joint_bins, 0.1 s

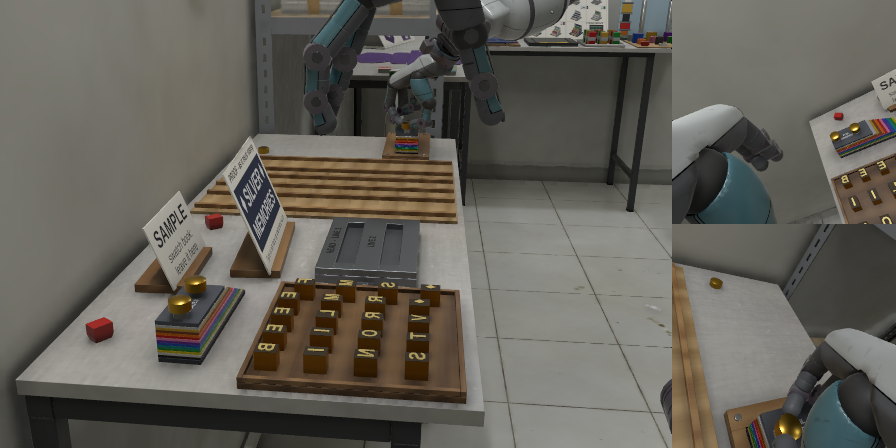R joints 108 80 -98 120 41 -73 94, 632 -478 65, 2 2 -100, 75 -66 0, 9, tips 24 36 133, 27 76 135, 9 55 79. L joints 61 95 -24 127 72 -71 50, 580 468 292, 0 0 -100, -98 -20 0, 119, tips 22 14 152, 30 -130 154, 6 -130 154. Torso joints 441. Base. Camera 545 1114 415, 14 -93 -34, -99 -15 0

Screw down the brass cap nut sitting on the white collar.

127 131 128 129 126 136 118 17 128 126 129 128 130 128 128 128 128 128 128 128 128 128 128 128 255 128 128 128 128 128 128 128 128 128 128 128 128 128
